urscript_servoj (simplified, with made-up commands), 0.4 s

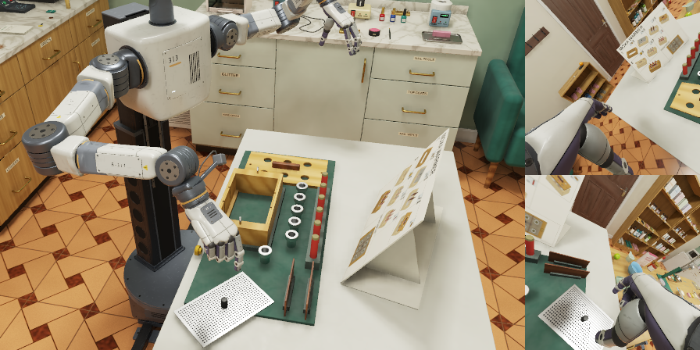R joints 82 64 -76 86 70 -63 28, 646 -411 1035, 0 0 -100, 100 -4 0, 50, tips 15 2 124, 15 91 125, 7 43 75, -10 40 66, -21 39 60. L joints -2 83 43 122 87 -96 26, 403 425 1193, 0 0 -100, -100 0 0, 96, tips 15 12 123, 21 -106 124, 4 -106 125, -13 -107 122, -28 -104 102. Torso joints 716. Base. Camera 1189 -981 1810, -50 64 -58, 78 62 2
right: servoj([1.4261, 1.1096, -1.3285, 1.5025, 1.2143, -1.0931, 0.4812])
right: rq_move(121)
right: set_thumb([0.015, 0.002, 0.124])
right: set_index([0.015, 0.091, 0.125])
right: set_middle([0.007, 0.043, 0.075])
right: set_ring([-0.010, 0.040, 0.066])
right: set_little([-0.021, 0.039, 0.060])
left: servoj([-0.0423, 1.4418, 0.7534, 2.1213, 1.5179, -1.6748, 0.4621])
left: rq_move(0)
left: set_thumb([0.015, 0.012, 0.123])
left: set_index([0.021, -0.106, 0.124])
left: set_middle([0.004, -0.106, 0.125])
left: set_ring([-0.013, -0.107, 0.122])
left: set_little([-0.028, -0.104, 0.102])
set_torso([0.716])
set_base([0.000, 0.000, 0.0000])

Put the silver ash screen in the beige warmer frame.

right: servoj([1.3885, 1.1130, -1.3707, 1.5005, 1.1919, -1.0175, 0.5041])
right: rq_move(190)
right: set_thumb([0.015, 0.020, 0.125])
right: set_index([0.015, 0.071, 0.125])
right: set_middle([0.006, 0.043, 0.076])
right: set_ring([-0.010, 0.040, 0.067])
left: servoj([-0.0441, 1.4349, 0.7530, 2.1256, 1.5124, -1.6753, 0.4614])
set_torso([0.718])
